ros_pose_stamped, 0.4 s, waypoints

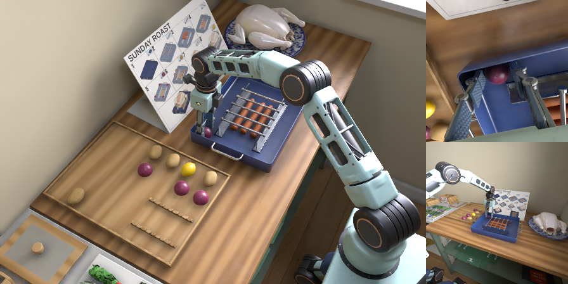R 624 -217 29, 0 7 -100, 1 -100 -7, 49. Base. Camera 130 609 1148, 31 -55 -78, -87 -49 0
pose: {position: {x: 0.6241, y: -0.2172, z: 0.0288}, orientation: {x: -0.999, y: -0.006, z: 0.000, w: 0.037}}
gripper: {position: 0.0494}
base: {forward: 0.0000, left: 0.0000, turn_left: 0.000}

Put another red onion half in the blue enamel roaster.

pose: {position: {x: 0.6236, y: -0.2163, z: 0.0463}, orientation: {x: -0.999, y: -0.005, z: -0.001, w: 0.034}}
gripper: {position: 0.0583}
base: {forward: 0.0001, left: 0.0004, turn_left: 0.000}
